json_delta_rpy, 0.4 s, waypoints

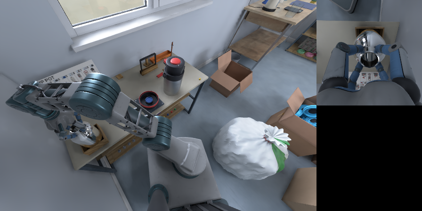R 286 553 222, 0 0 -100, 24 97 0, 52, tips 0 -35 158, 36 0 158, 0 36 158, -36 0 158. Base. Camera 9 153 788, 53 -8 -84, -14 -99 0

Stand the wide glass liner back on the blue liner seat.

{"arm": {"position": {"x": 0.2, "y": 0.6, "z": 13.8}, "grip": 0.22, "thumb": {"thumb_x": 0.0, "thumb_y": 18.4, "thumb_z": -8.3}, "index": {"index_x": -28.2, "index_y": 0.0, "index_z": -13.3}, "middle": {"middle_x": 0.0, "middle_y": -28.2, "middle_z": -13.3}, "ring": {"ring_x": 28.4, "ring_y": 0.0, "ring_z": -13.3}}, "base": {"forward": -0.1, "left": 0.0, "turn_left": 0.0}}
